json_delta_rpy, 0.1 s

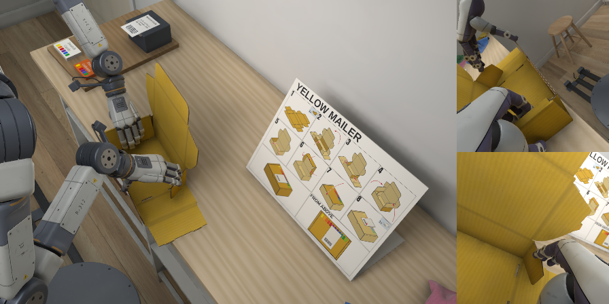R 344 -113 940, 7 12 -99, 96 -28 3, 96, tips 14 -27 116, 21 104 125, 4 109 124, -12 107 122, -28 105 102. L 371 107 883, -1 -5 -100, 22 97 -5, 31, tips 15 -28 124, 21 -73 126, 4 -74 125, -12 -70 122, -27 -70 109. Base. Camera 72 -798 1907, 38 51 -77, 80 -60 0

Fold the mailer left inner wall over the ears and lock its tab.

{"right": {"position": {"x": -0.8, "y": -0.3, "z": -2.4}, "rotation": {"roll": -0.8, "pitch": -2.1, "yaw": 0.0}}, "left": {"grip": 0.29, "thumb": {"thumb_x": 1.8, "thumb_y": -2.7, "thumb_z": -0.5}, "index": {"index_x": -1.0, "index_y": 0.9, "index_z": 0.1}}}
